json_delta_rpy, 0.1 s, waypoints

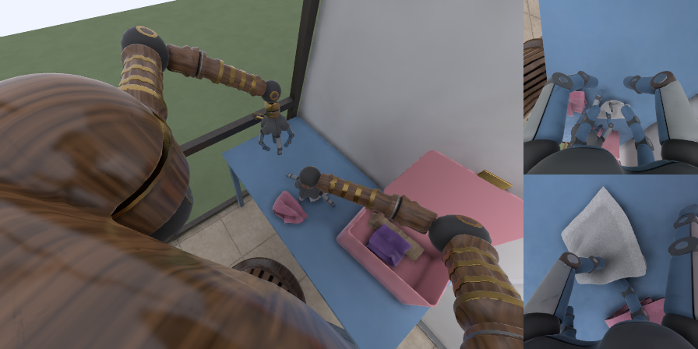R 597 96 821, 37 -3 -93, -93 7 -37, 36, tips 0 -28 179, 137 0 165, 0 28 178, -137 0 165. L 644 337 959, -4 -20 -98, 70 69 -17, 70, tips 0 45 179, 44 0 179, 0 -44 179, -44 0 179. Base. Head 35 58. Camera 94 43 1686, 43 30 -85, 57 -82 0

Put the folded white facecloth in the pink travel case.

{"right": {"position": {"x": -2.8, "y": 0.5, "z": -2.0}, "rotation": {"roll": 0.1, "pitch": 2.0, "yaw": 0.0}, "grip": 0.26, "thumb": {"thumb_x": 0.0, "thumb_y": -7.2, "thumb_z": 0.0}, "index": {"index_x": 5.2, "index_y": 0.0, "index_z": -4.8}, "middle": {"middle_x": 1.1, "middle_y": 8.0, "middle_z": 1.1}, "ring": {"ring_x": -8.3, "ring_y": 0.0, "ring_z": -6.9}}, "left": {"position": {"x": -0.1, "y": 0.5, "z": 0.2}, "rotation": {"roll": 0.2, "pitch": -0.1, "yaw": 0.4}, "thumb": {"thumb_x": 0.0, "thumb_y": -0.1, "thumb_z": 0.0}, "index": {"index_x": 0.4, "index_y": 0.0, "index_z": 0.1}, "middle": {"middle_x": 0.0, "middle_y": -0.4, "middle_z": 0.1}, "ring": {"ring_x": -0.4, "ring_y": 0.0, "ring_z": 0.1}}, "base": {"forward": 0.4, "left": -0.1, "turn_left": 0.0}, "head": {"pan": -0.1, "tilt": 0.0}}
